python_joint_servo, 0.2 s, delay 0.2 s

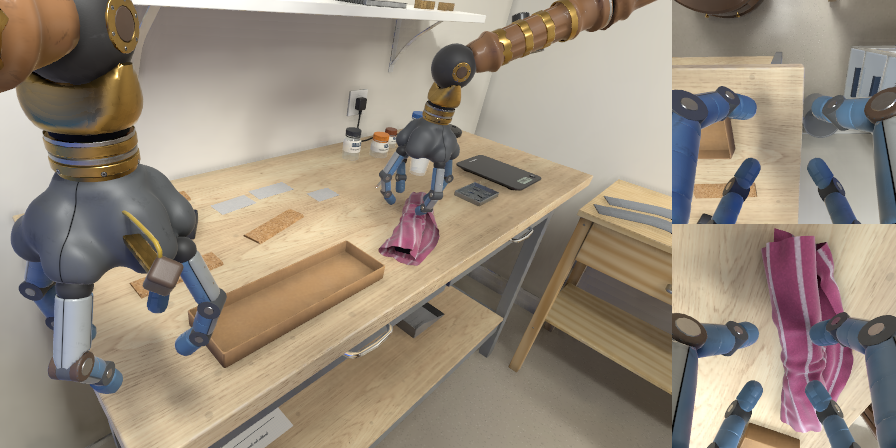R joints 58 75 -122 102 63 -59 -100, 604 -301 974, 8 4 -100, -91 40 -6, 74, tips 0 -47 179, 47 0 179, 0 46 179, -47 0 179. L joints 79 65 -114 123 56 -85 5, 484 332 1049, 0 0 -100, -70 72 0, 80, tips 0 50 179, 49 0 179, 0 -50 179, -50 0 179. Torso joints 618. Base. Camera 161 407 1367, 59 -63 -51, -68 -72 10
right.servo_j([1.009, 1.310, -2.137, 1.784, 1.099, -1.022, -1.749])
right.gripper.move(0.074)
right.move_thumb(0.000, -0.047, 0.179)
right.move_index(0.047, 0.000, 0.179)
right.move_middle(0.000, 0.046, 0.179)
right.move_ring(-0.047, 0.000, 0.179)
left.servo_j([1.383, 1.133, -1.992, 2.138, 0.977, -1.483, 0.079])
left.gripper.move(0.080)
left.move_thumb(0.000, 0.050, 0.179)
left.move_index(0.049, 0.000, 0.179)
left.move_middle(0.000, -0.050, 0.179)
left.move_ring(-0.050, 0.000, 0.179)
torso.move(0.618)
base.move(0.000, 0.000, 0.000)

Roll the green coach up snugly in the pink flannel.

right.servo_j([0.939, 1.328, -2.107, 1.724, 1.211, -1.096, -1.789])
right.move_thumb(0.000, -0.046, 0.179)
right.move_middle(0.000, 0.047, 0.179)
right.move_ring(-0.046, 0.001, 0.179)
left.servo_j([1.386, 1.134, -1.993, 2.142, 0.977, -1.483, 0.080])
